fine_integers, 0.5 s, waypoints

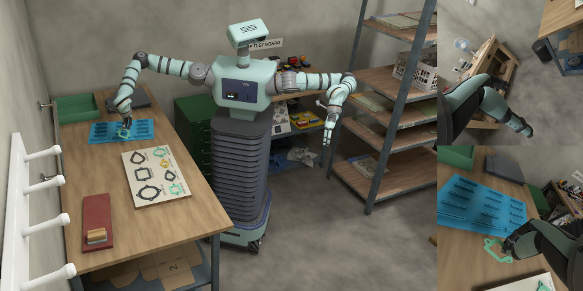R 345 -553 112, 22 -18 -96, -97 3 -23, 0, tips 13 35 104, 17 44 105, 3 45 104. L 322 458 224, 0 0 -100, -100 0 0, 81, tips 13 10 103, 18 -89 104, 3 -89 105. Base. Camera 1857 388 1126, -81 -23 -54, -28 96 1
34464,-55311,11214,-21200,22214,-4431,0,1268,3507,10393,1747,4402,10531,337,4531,10429,32221,45814,22381,22198,-22227,-49,8060,1268,1031,10332,1784,-8899,10428,342,-8948,10526,0,0,0

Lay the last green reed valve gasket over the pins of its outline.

45625,-38468,10441,-15729,24300,-7568,43,1396,4753,9896,1678,3506,10167,356,4266,10366,32219,45849,22364,22189,-22220,-27,8060,1268,1031,10332,1784,-8899,10428,342,-8948,10526,-7,-11,-1
